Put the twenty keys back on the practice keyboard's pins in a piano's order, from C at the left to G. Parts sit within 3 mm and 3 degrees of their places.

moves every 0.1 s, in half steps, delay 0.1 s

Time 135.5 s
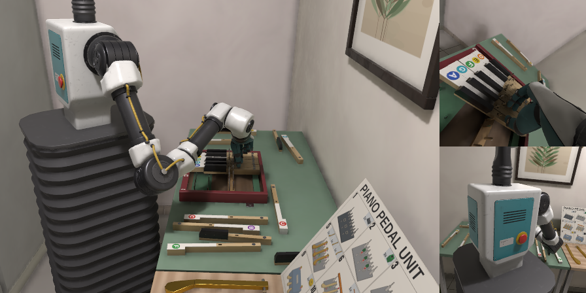C524 R515645549509600502505497600016t515531624i524563625m506562626r490540563l478540557e455616472

R500462500500504500500t500498500i500501500m500502500r500500502
R507454496500508500500
R521460486500522502500l501500501
R538474472502540501500
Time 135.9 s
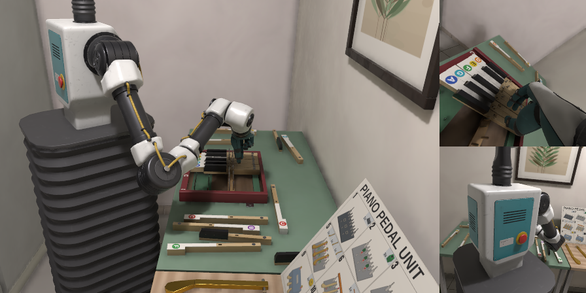C524 R516639548509600502507497600018t515530624i524563625m506563626r490540566l478540559e458612469

R553492456505558503500
R564498443507570502500
R568498435507576502500
R567496432506580500500
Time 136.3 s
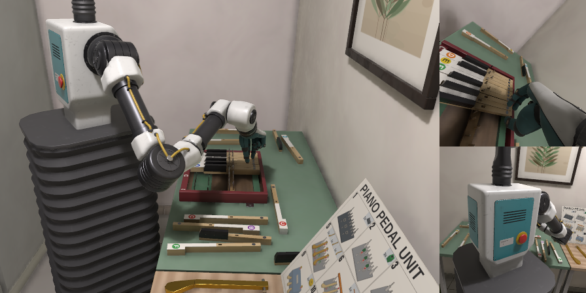C524 R525636540508600502540495591020t515529624i524564625m506564626r490540566l479540559e461602458

R564498426506580500500
R561498423506580499500
R558498419506580499500
R555498416507582496500
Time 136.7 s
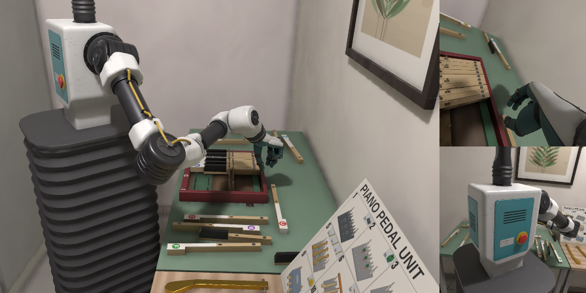C524 R538636526508600502580492559020t515529624i524564625m506564626r490540566l479540559e462591449

R550498413507582496500
R549498407505582495500
R546496404505582495500
R543498401503580495500
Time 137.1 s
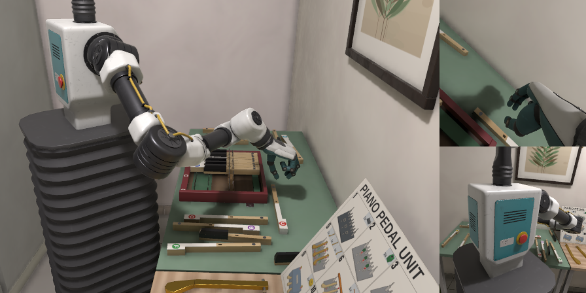C524 R549636509511599502599489509020t515529624i524564625m506564626r490540566l479540559e463586447

R538498398502580493500
R535498392502582493500
R532496391502582493500
R531498387500582494500
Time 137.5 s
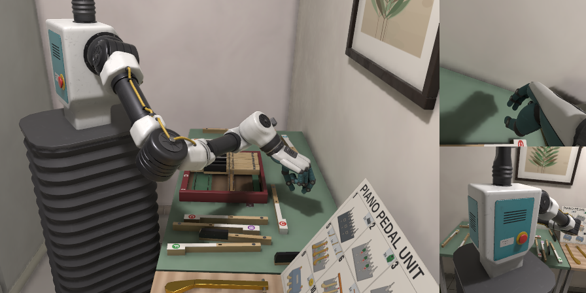C524 R557636489515599498589485458020t515529624i524564625m506564626r490540566l479540559e463589449

R529498384500582494500
R526500380498582492500
R521500377496580493500
R517508378497580495500
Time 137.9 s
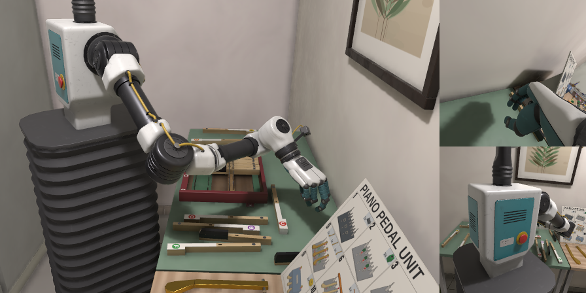C524 R563636470517598492560483422020t515529624i524564625m506564626r490540566l479540559e467595456

R513522387497572495500t500503499i500498499m500498499
R508544409497558497500t501507499i500496499m500496499r500500498l500500499
R502552442498538499500t500502500i500499500m500498500r500499500l500499500
R498544474500520498500t500505499i500498500m500497499r500500499l500500499
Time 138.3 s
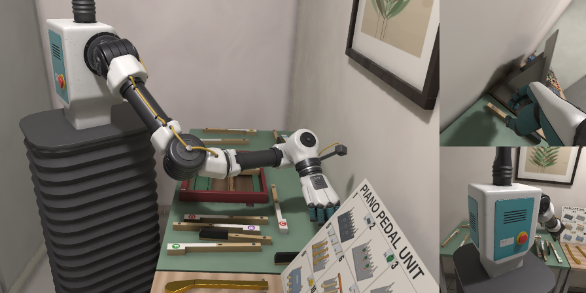C524 R567640444514597481511479403015t515532623i524562625m506562625r490540566l479540559e475600468

R496526493500508500500t499496501i500502500m500501500r500500501l500500501
Rt500497501i500501500l500500501
Rt500497501
hold
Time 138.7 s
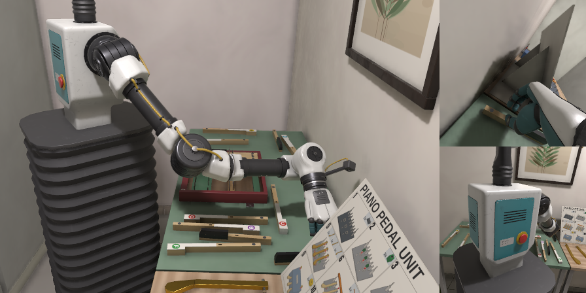C524 R567646440513597479502479402015t515532624i524562625m506561625r490540566l479539559e478602474

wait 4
R496496501
hold
hold
hold
R496504499t500498500i500501500m500502500
R496512499500500498500
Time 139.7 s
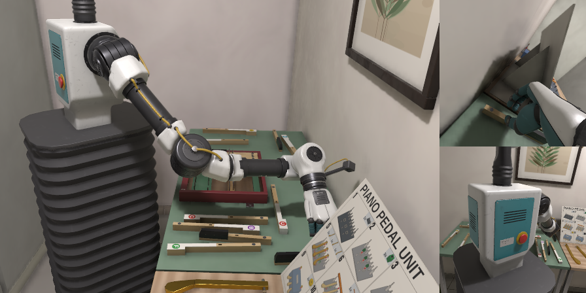C524 R567646440512597479502479402016t515531624i524563625m506562625r490540566l479539560e478602474

R496524499
R498528500
R498528500
R498522500
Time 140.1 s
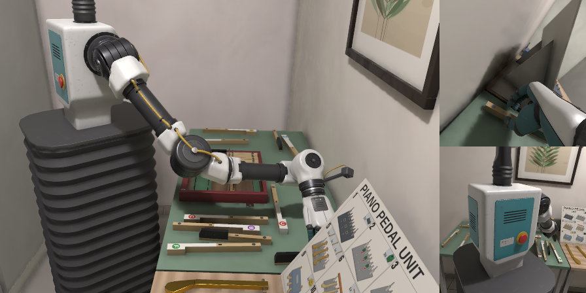C524 R566651440513597479502479402019t515529624i524563625m506564625r490540566l479539560e478603475

R496514501
R496506501
hold
hold
